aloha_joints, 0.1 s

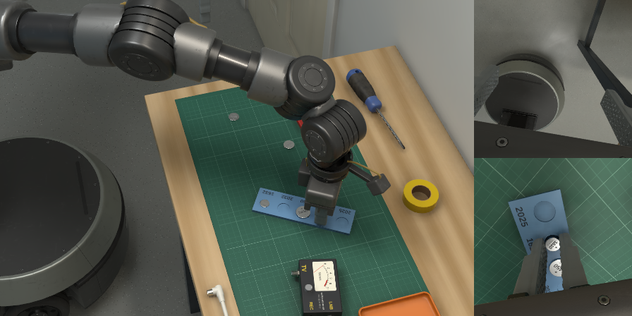R joints -67 146 3 43 -36 62 -31, 603 -635 21, 0 0 -100, -54 -84 0, 15. L joints 126 -19 -130 76 -44 45 -168, 521 -83 65, 0 0 -100, 0 -100 0, 110. Torso joints 570. Camera 286 -1301 1054, 16 61 -77, 96 -26 -1
[2.207, -0.333, -2.267, 1.329, -0.768, 0.782, -2.937, 1.00, -1.170, 2.540, 0.059, 0.748, -0.622, 1.083, -0.535, 0.14, 0.570]

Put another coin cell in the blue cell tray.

[2.207, -0.333, -2.267, 1.330, -0.768, 0.782, -2.937, 1.00, -1.173, 2.539, 0.063, 0.749, -0.620, 1.078, -0.534, 0.11, 0.570]
